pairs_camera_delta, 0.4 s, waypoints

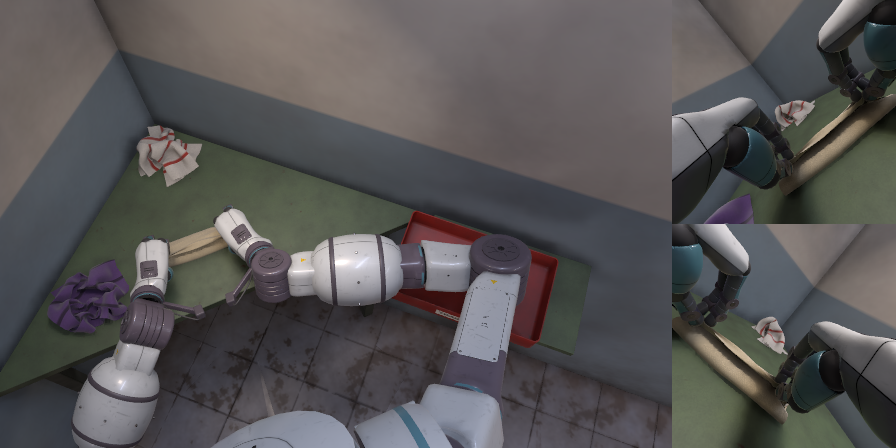R -242 16 1359, -18 0 98, -52 -85 -10, 0, tips 22 52 151, 30 69 154, 5 66 152. L -401 79 1330, -17 0 98, 17 99 3, 0, tips 22 -52 152, 31 -69 154, 6 -66 153. Base. Camera 1286, 0 -43 -90

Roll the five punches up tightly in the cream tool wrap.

R: position x=+3 y=+7 z=+3 rotation rx=-0.2 ry=+0.0 rz=+0.0 thumb thumb_x=+1 thumb_y=+5 thumb_z=-2 index index_x=-1 index_y=-7 index_z=-2 middle middle_x=+1 middle_y=+1 middle_z=+0 | L: position x=+3 y=+8 z=+2 rotation rx=-0.1 ry=+0.2 rz=-0.2 thumb thumb_x=+0 thumb_y=-7 thumb_z=-3 index index_x=-2 index_y=+7 index_z=-2 middle middle_x=+0 middle_y=-1 middle_z=+0 | base forward=+0 left=+0 turn_left=+0.0
